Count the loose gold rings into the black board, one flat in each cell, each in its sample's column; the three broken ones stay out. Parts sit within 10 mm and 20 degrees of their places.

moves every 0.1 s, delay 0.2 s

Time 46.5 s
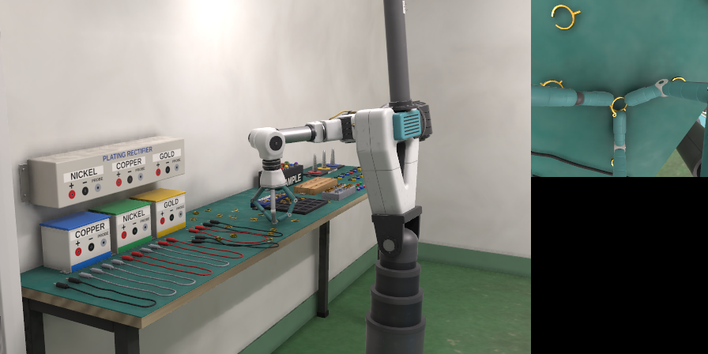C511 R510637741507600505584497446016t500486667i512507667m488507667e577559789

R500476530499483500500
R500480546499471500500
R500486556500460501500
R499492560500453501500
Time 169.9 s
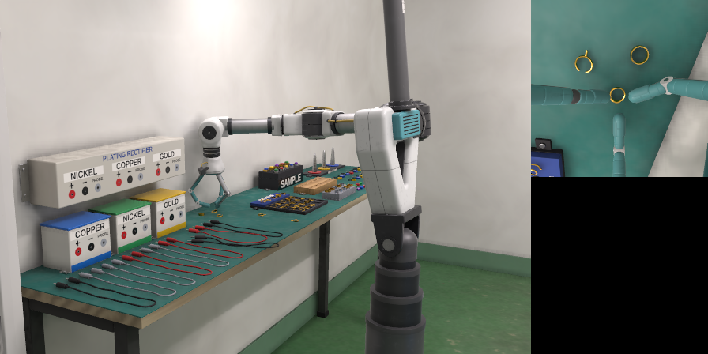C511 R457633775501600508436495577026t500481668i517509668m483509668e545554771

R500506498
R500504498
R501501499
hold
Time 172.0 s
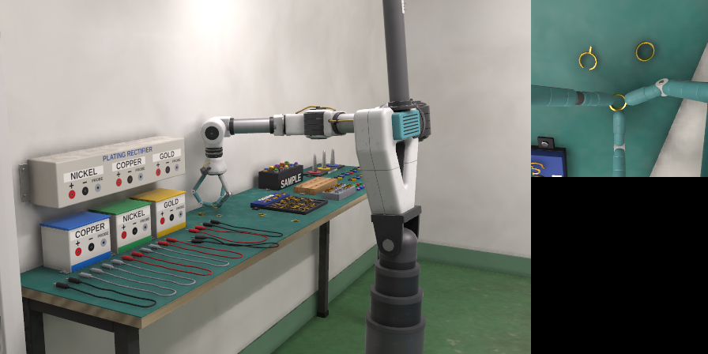C511 R458632775501600509436494577015t500486667i512507667m488507667e549553774

R586495527499500498500
R588498527t500502498i497498498
R588499526499500497500t500503498m503498498
R588499526
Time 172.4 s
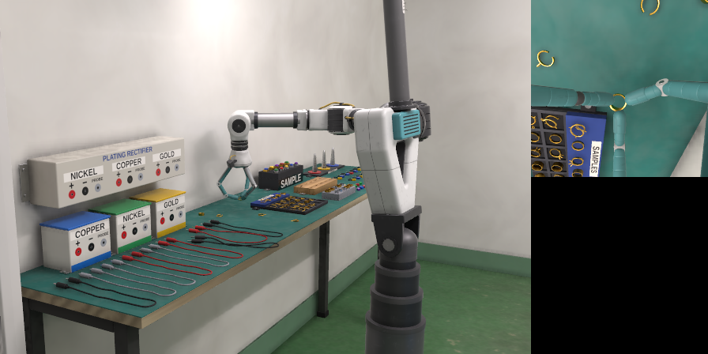C511 R483627784501600508436494577015t500486667i512507667m488507667e571552788

R587499526m503498499
R587499527499500498500t500502499m502498499
R587499527499500498500i498498499
R585500526
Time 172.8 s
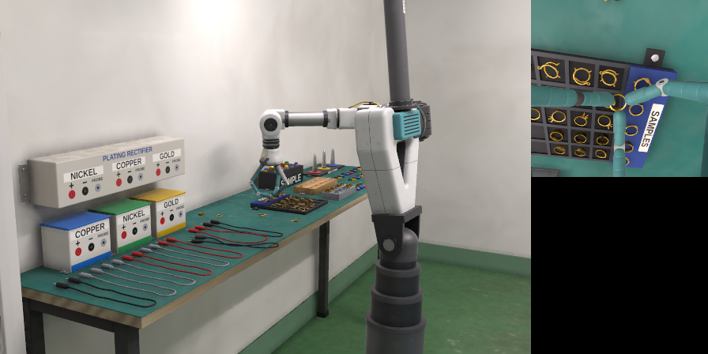C511 R511627793503600508436496577015t500486666i512507667m488507667e598551795

R579502524499501498500
R566507520
R550512515500500498500
R531516508
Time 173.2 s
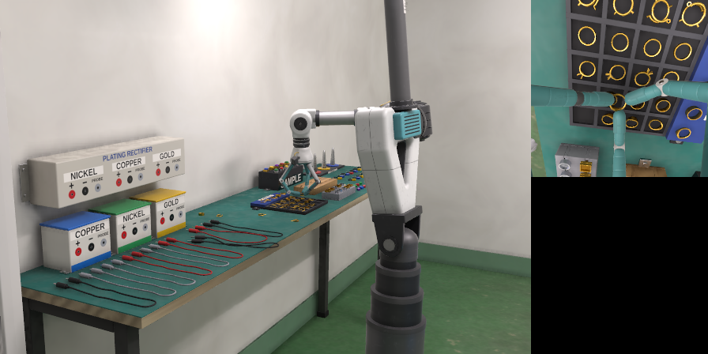C511 R539628802504600507436497577015t500486667i512507667m488507667e625550794

R515516503i498499499m501499499
R505511500t500501500i499500500m501500500
Rt500499500i501500500m499500500
R500501499t500498500i501501500m499501500
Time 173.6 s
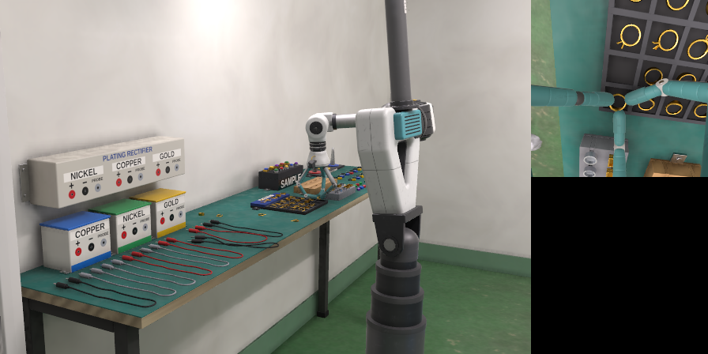C511 R552632806505600507436498577016t500486667i512507667m488507667e636549792

Rt500497500i502501500m498501500
Rt500496500i504502500m496502500
hold
hold
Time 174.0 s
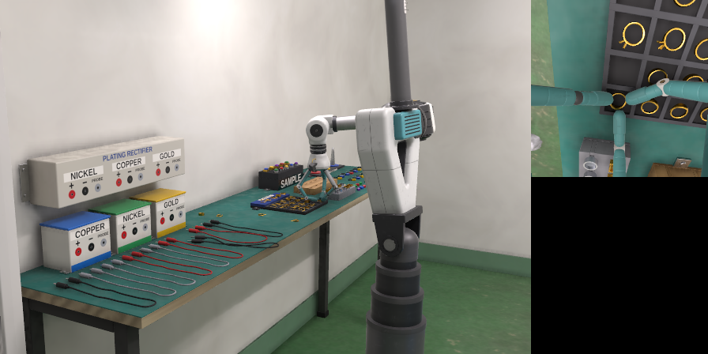C511 R552634806506600507436499577019t500484667i513508667m487508667e636550792

hold
hold
R496491497
R489484494
R469481487500500501500t500500501e473497507
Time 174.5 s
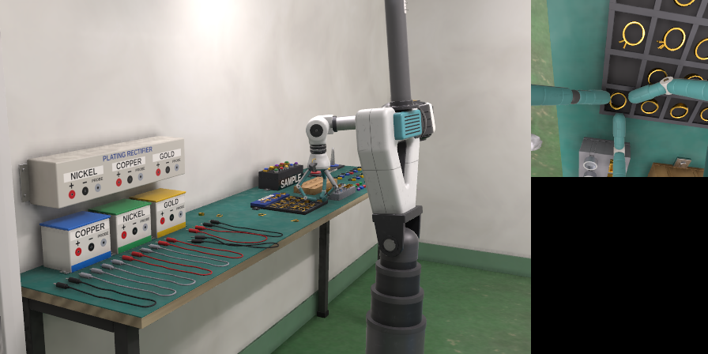C511 R552634806506600507436499577025t500481667i517509667m483509667e636550792

R449485479499499501500t500499501
R431490473499498502500
R422494468499497502500
R418497466499497503500
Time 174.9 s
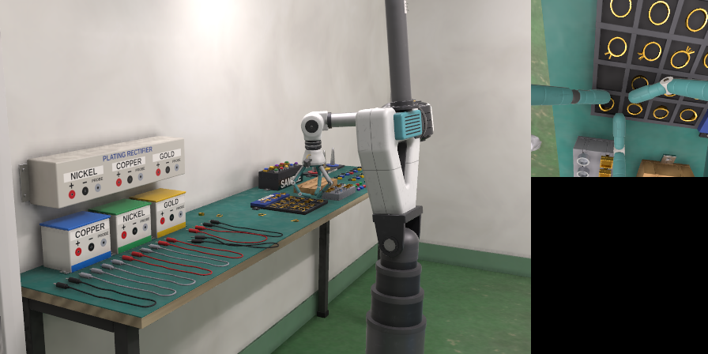C511 R545630803505600506436498577026t500481667i517509667m483509667e629549794

R417498465499497503500
R416498466499497504500
R417498466499496504500
R417498466500496505500
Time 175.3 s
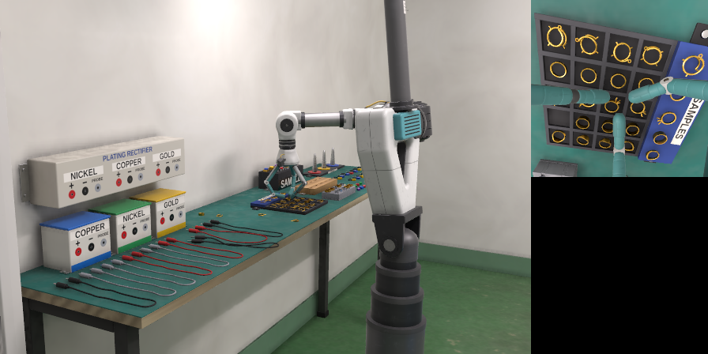C511 R519629793503600505434498575026t500481668i517509667m483509667e606551796

R417498466500496505500
R417499466500496504500
R417498466499496504500
R418499466499497504500
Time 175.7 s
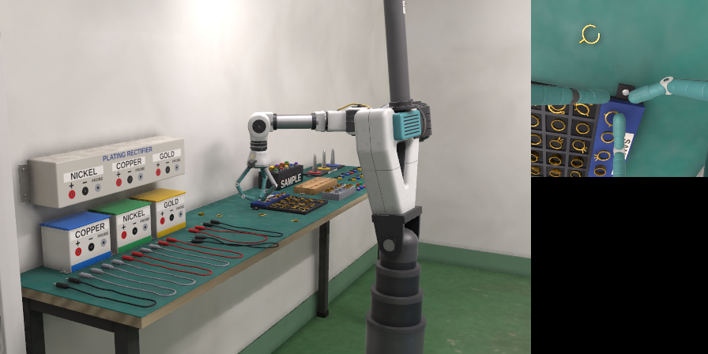C511 R492629783499600504431496572026t500481668i517509667m483509667e581553791

R421498467500497504500
R430499471
R441498475501498503500
R455499481
